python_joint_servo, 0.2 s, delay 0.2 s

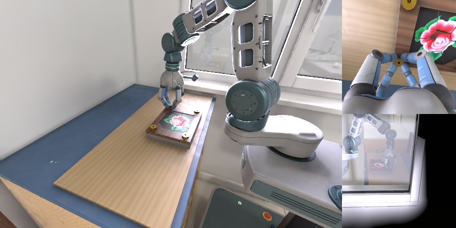R joints -28 46 10 117 1 52 -80, 521 -24 64, 0 -1 -100, 47 88 -1, 20, tips 0 -19 157, 19 0 156, 0 20 156, -20 0 157. Torso joints 527. Base. Camera 216 545 393, 40 -76 -51, -87 -49 4
arm.servo_j([-0.489, 0.795, 0.175, 2.049, 0.010, 0.915, -1.396])
arm.gripper.move(0.020)
arm.move_thumb(0.000, -0.019, 0.157)
arm.move_index(0.019, 0.000, 0.156)
arm.move_middle(0.000, 0.020, 0.156)
arm.move_ring(-0.020, 0.000, 0.157)
torso.move(0.527)
base.move(0.000, 0.000, 0.000)

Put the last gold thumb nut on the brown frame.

arm.servo_j([-0.562, 0.894, 0.210, 2.007, 0.009, 0.926, -0.496])
arm.gripper.move(0.005)
arm.move_thumb(0.000, -0.013, 0.154)
arm.move_index(0.010, 0.000, 0.152)
arm.move_middle(0.003, 0.009, 0.151)
arm.move_ring(-0.012, 0.000, 0.153)
